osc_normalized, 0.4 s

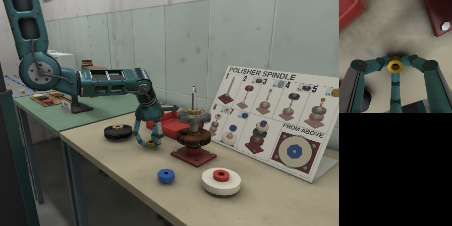R 340 198 21, 0 0 -100, -30 -96 0, 26, tips 0 -21 152, 18 11 151, -18 11 152. Base. Camera 433 -603 389, -3 95 -31, 100 3 -1

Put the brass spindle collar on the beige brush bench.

[0.000, 0.001, -0.023, 0.000, 0.000, 0.000, 0.85, 0.000, -0.026, 0.013, 0.027, 0.019, 0.020, -0.033, 0.013, 0.025, 0.000, 0.000, 0.000]
